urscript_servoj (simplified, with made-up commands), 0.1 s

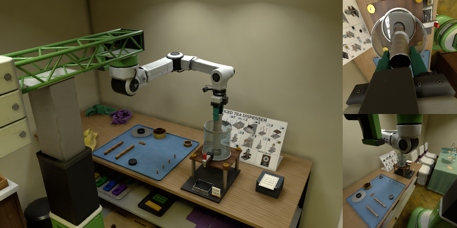R joints 5 95 92 97 -95 -87 -12, 599 -388 392, 0 0 -100, -100 1 0, 44. Torso joints 615. Base. Camera -749 -924 1073, 77 47 -42, 52 -86 -2
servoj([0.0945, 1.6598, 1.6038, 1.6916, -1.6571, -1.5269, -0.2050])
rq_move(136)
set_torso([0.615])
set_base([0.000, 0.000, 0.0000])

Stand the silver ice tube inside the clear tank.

servoj([0.0951, 1.6505, 1.6094, 1.6910, -1.6477, -1.5230, -0.2048])
rq_move(163)
